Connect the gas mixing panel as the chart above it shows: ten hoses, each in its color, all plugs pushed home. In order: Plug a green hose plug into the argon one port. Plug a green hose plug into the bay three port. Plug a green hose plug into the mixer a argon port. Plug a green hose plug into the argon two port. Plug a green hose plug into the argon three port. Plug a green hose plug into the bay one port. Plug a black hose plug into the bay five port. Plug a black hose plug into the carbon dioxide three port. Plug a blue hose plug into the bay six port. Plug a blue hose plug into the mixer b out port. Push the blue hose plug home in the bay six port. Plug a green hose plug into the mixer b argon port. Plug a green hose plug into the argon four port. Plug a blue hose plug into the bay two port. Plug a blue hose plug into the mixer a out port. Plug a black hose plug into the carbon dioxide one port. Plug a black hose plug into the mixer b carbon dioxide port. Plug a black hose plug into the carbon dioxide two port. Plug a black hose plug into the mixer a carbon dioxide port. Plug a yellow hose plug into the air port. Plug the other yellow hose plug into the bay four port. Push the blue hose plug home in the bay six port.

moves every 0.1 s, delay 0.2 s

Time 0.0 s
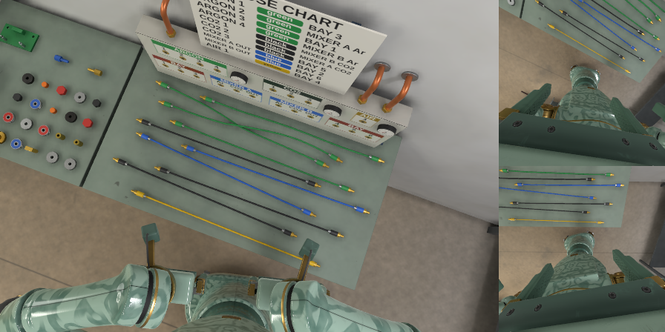C581 R521693214500600499599500488110e578671185 L468690220499600500599501489110e406669202

hold
R500500499 B501501499
B503505498
B506509497
L498500500 B509513495
B512518492
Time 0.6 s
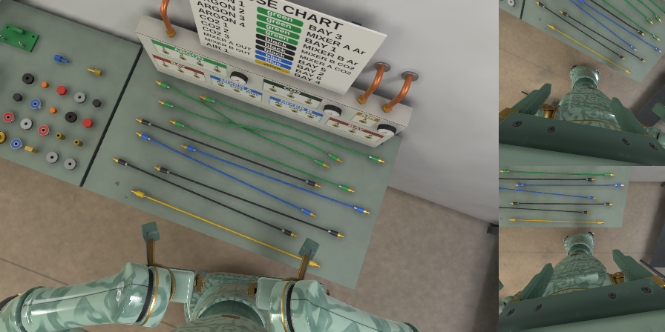C581 R521693214500600499599500487110e578671186 L467690221499600500599501488110e405669203

B515522490
B518526489
B520529488
B522532487
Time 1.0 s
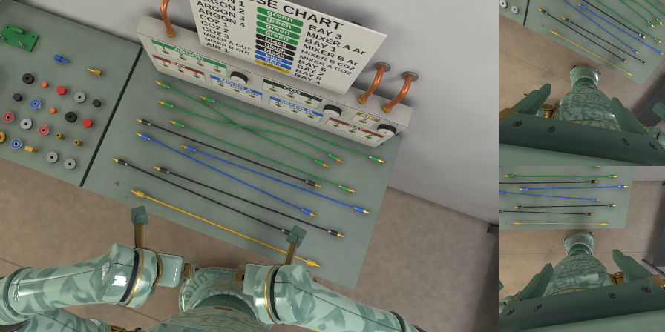C581 R515693220500600499599500485110e572671190 L462690228499600500599501486110e400669211

B524535485
B526537484
B527539484
B528540483
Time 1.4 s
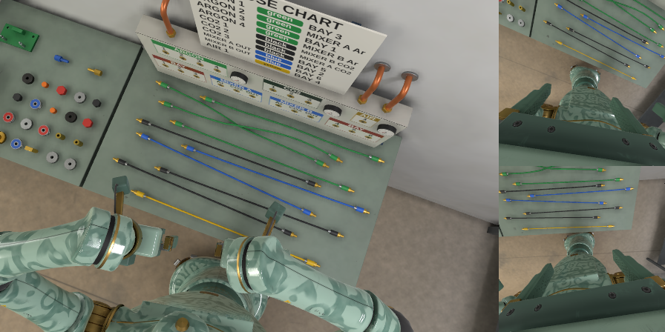C581 R505693231500600499598500481110e562671197 L452690241499600500598501482110e390669226

B528540483
B529541483
B528541483
B527540483
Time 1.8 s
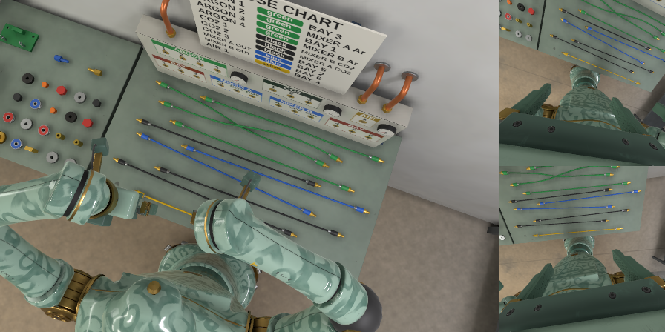C581 R494693244500600499597500476110e549671208 L442690257499600500597501476110e379669245

R500499499 B527539483
B526537484
B524534486
B522532487
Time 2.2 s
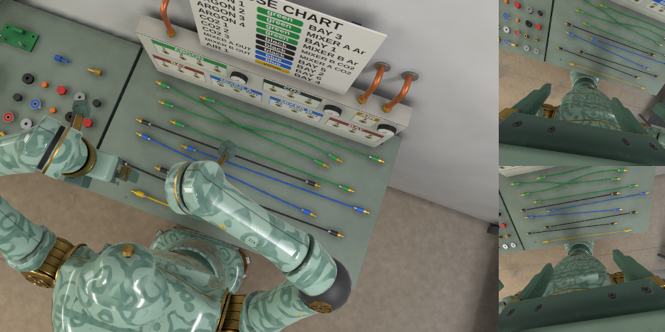C581 R483692258500600499596500471110e536671219 L432690274499600500596501471110e369669265

B520529488
B518526489
B515521491
B512517493
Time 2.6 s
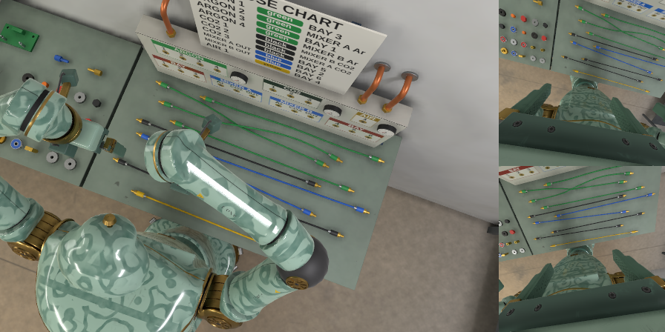C581 R476692269500600499594500467110e527671228 L425690287499600500595501468110e362669281

B509513494
B506509496
hold
hold
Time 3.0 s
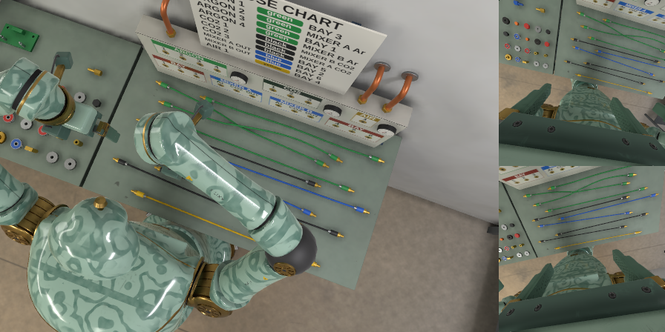C581 R473693275500600499594500465110e522671234 L422690294499600500594501466110e358669290

hold
R515514503501506497460 L503514507503494501460
R528529508503513494460 L505530516506488503460
R535535511503516493460 L507536520507485504460
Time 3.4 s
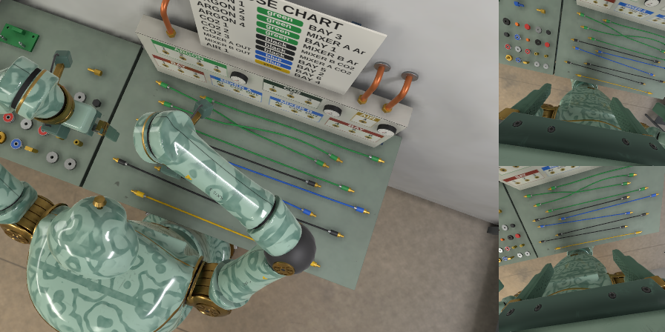C581 R473693275500600500593500464110e521671234 L422691294499600501594501467108e357669291

R536535510503516493460 L507535518507485503460
R535534508504516493464 L505535517507485503473
R534534508504516492500 L505535518507485503500
R535534509503516492500 L506535519507485503500
